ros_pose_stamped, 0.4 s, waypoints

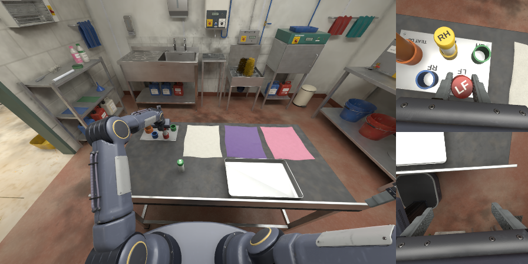R 183 -567 293, 0 0 -100, 0 -100 0, 110. L 722 231 81, 47 1 -88, 2 -100 0, 34. Base. Head 0 45. Camera 54 -1 709, 71 0 -70, 0 -100 0
right_pose: {position: {x: 0.1826, y: -0.5667, z: 0.2932}, orientation: {x: -1.000, y: 0.000, z: 0.001, w: 0.001}}
right_gripper: {position: 0.1100}
left_pose: {position: {x: 0.7218, y: 0.2311, z: 0.0806}, orientation: {x: -0.970, y: -0.011, z: -0.241, w: 0.003}}
left_gripper: {position: 0.0338}
base: {forward: 0.0000, left: 0.0000, turn_left: 0.000}
head: {pan: 0.001, tilt: 0.780}

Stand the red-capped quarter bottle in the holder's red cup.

right_pose: {position: {x: 0.1825, y: -0.5669, z: 0.2931}, orientation: {x: -1.000, y: 0.000, z: 0.000, w: 0.001}}
left_pose: {position: {x: 0.7218, y: 0.2311, z: 0.0790}, orientation: {x: -0.970, y: -0.011, z: -0.242, w: 0.003}}
left_gripper: {position: 0.0568}
head: {pan: -0.002, tilt: 0.780}
